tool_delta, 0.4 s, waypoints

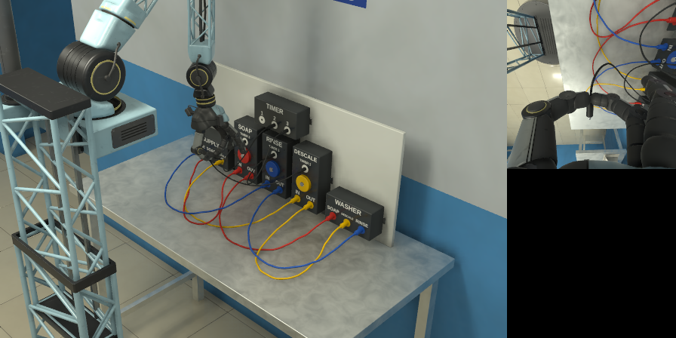R -125 1071 2028, 11 99 -6, 73 -4 68, 0, tips 0 -13 158, 30 95 176, 0 8 161, -30 94 176. Camera 1382, 0 48 88, 100 0 0

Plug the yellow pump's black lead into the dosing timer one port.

R526535462497502463501t500521485i500499500m500466471r500501499
